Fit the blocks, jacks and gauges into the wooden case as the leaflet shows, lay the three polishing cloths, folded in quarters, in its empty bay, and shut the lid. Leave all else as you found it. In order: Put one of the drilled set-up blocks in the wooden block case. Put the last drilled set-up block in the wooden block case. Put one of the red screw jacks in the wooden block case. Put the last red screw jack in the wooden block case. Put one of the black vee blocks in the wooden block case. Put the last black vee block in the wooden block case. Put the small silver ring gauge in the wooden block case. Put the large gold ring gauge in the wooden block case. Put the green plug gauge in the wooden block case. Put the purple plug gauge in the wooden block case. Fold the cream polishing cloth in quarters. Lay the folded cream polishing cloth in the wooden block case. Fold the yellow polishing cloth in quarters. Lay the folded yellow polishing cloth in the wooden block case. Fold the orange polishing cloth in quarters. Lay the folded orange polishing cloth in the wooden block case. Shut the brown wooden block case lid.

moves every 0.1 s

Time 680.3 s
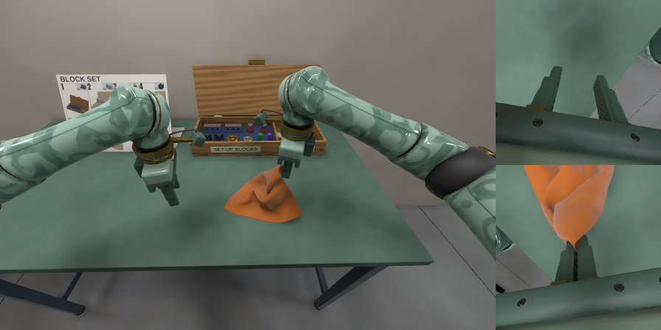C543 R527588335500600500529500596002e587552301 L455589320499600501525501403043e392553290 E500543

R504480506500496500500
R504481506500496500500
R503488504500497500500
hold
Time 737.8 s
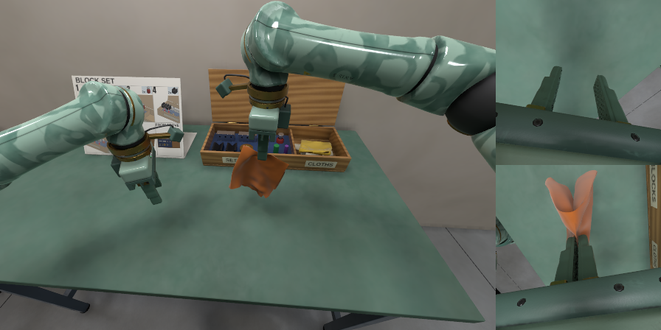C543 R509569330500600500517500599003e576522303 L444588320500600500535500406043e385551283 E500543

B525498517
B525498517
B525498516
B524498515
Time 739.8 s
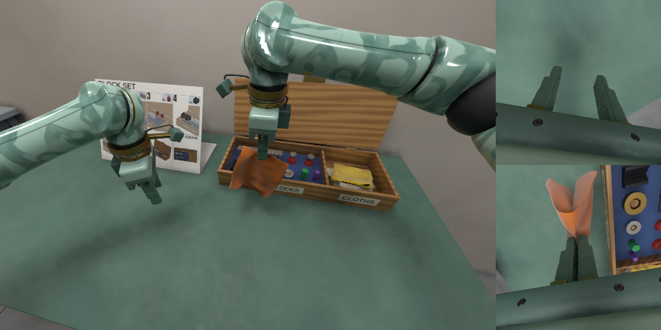C543 R509569330500600500517500599003e576522303 L444588320500600500535500406043e385551283 E500543

hold
hold
hold
hold
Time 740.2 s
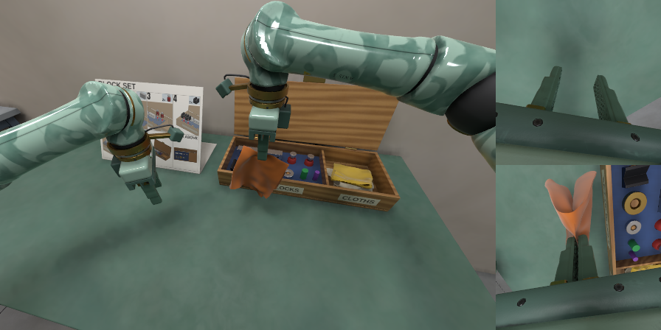C543 R509569330500600500517500599003e576522303 L444588320500600500535500406043e385551283 E500543

hold
hold
hold
hold
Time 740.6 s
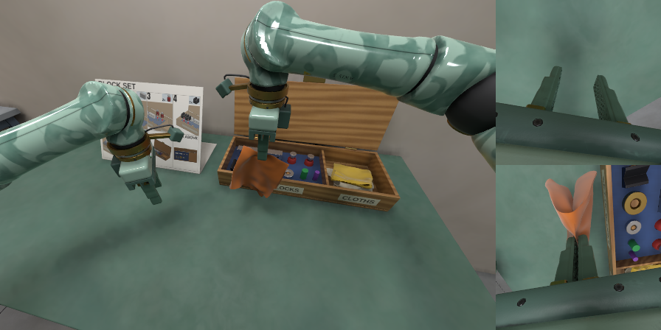C543 R509569330500600500517500599003e576522303 L444588320500600500535500406043e385551283 E500543

hold
R507498502500507500500
R514497506500514500500
R517497507500516500500
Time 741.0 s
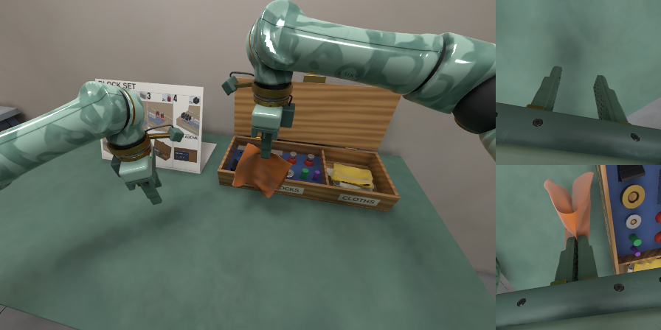C543 R512568332500600500527500596003e578521302 L444588320500600500535500406043e385551283 E500543

R516497507500517500500
R515497507500517500500
R516497506500517500500
R517497506500517500500
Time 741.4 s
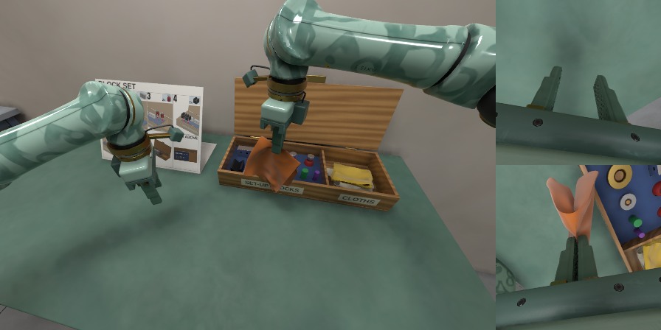C543 R519567335501600500550500587003e582518301 L444588320500600500535500406043e385551283 E500543

R516496507500516500500
R516496507500516500500
R516497507500517500500
R516497507500517500500
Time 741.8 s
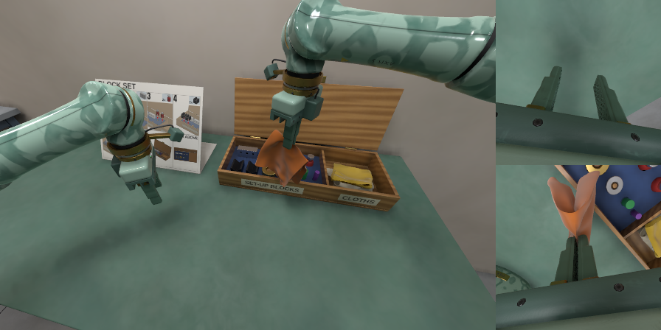C543 R526566338500600500570500571002e586516298 L444588320500600500535500406043e385551283 E500543

R516497507500516501500
R516496507500516501500
R516496507500517500500
R516497506500517500500
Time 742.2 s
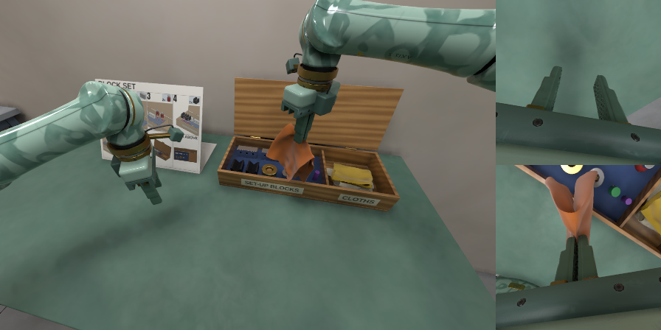C543 R533565341500600500586500552002e590514296 L444588320500600500535500406043e385551283 E500543

R516498507500516500500
R519499513500517500500
R522502519500518500500
R523504521500518500500
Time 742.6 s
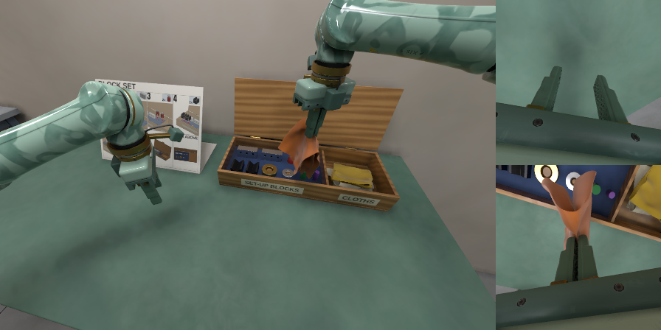C543 R542565347500600500596500528002e592514295 L444588320500600500535500406043e385551284 E500543

R523504521501518500500
R523503520501518500500
R523503521500519500500
R523503521500519500500
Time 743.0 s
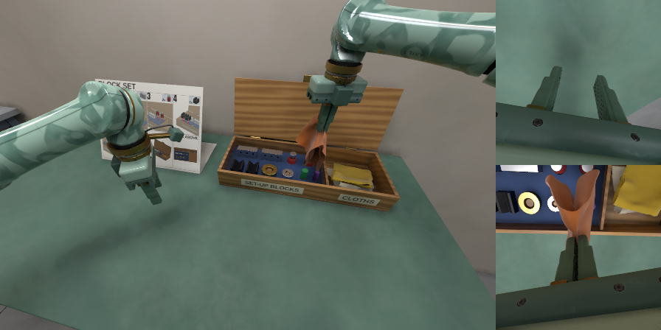C543 R552567356500600500600500501002e592515296 L444588320500600500535500406043e385551284 E500543

R522505520501517500500
R517512511501510499500
R513518503
R510521500500501500500
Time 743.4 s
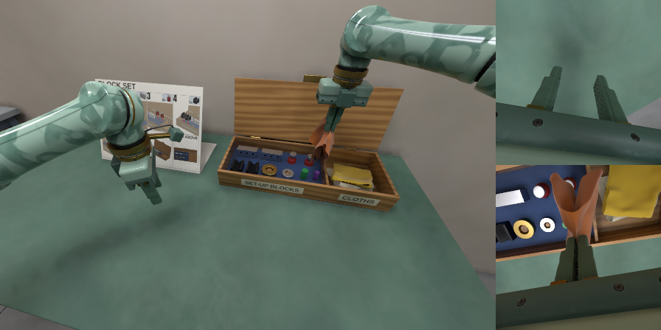C543 R560572361501600500599499485002e592518297 L444588320500600500535500406043e385551283 E500543

R509522499
R509522499
R510522499
R510517498501499501500
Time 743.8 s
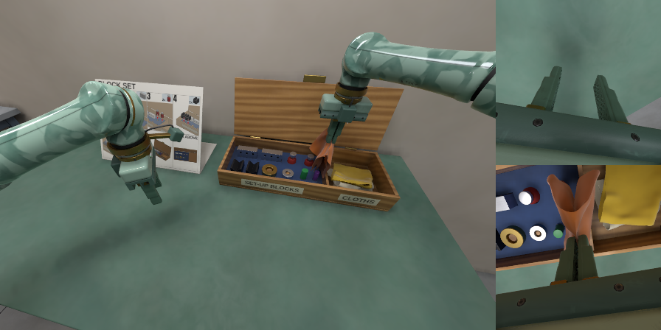C543 R563581361500600500599500484002e596524296 L444588320500600500535500406043e385551283 E500543

R511513498501498502500
R511511497501498502500
R511511497501498503500
R511511498501498503500
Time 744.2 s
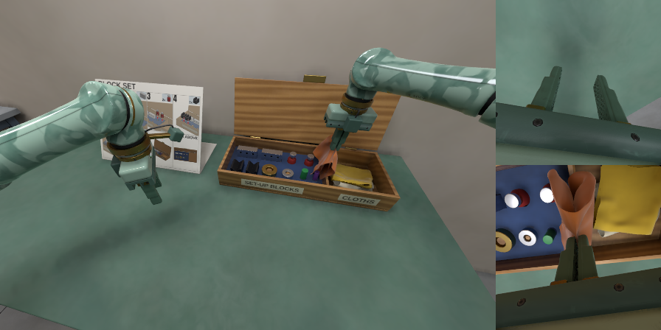C543 R568587360498600501599503487002e601527294 L444588320500600500535500406043e385551283 E500543

R511511497500498502500
R512509497500498502500
R513507497501498503500
R513505497501498504500
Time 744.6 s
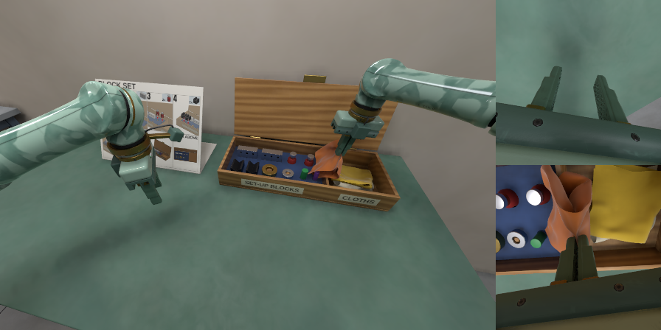C543 R574592359493600502599507491002e606531292 L444588320500600500535500406043e385551283 E500543

R513505497501498504500
R513505497501498503500
R513506497501498503500
R513505497501499504500
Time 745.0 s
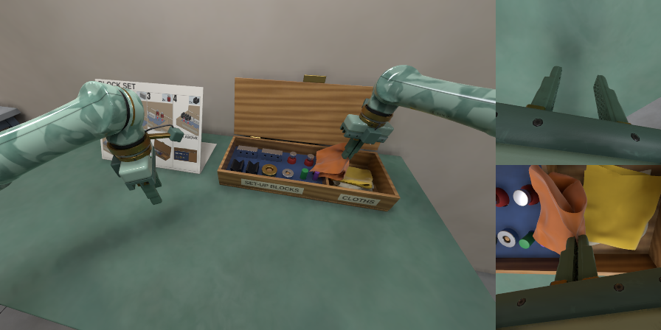C543 R580594358488599503599512494002e610534289 L444588320500600500535500406043e385551283 E500543

R513505497501499504500
R513506497501498503500
R513506497501498503500
R514505497501498503500
